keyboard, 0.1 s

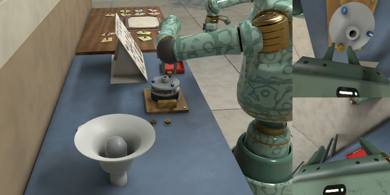R 344 552 1634, 0 100 0, -36 0 -93, 110. L 96 562 1282, 1 100 0, -100 1 7, 38. Base. Camera 688, -1 47 88, 100 1 0

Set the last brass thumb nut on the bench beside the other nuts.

L> r1 e13
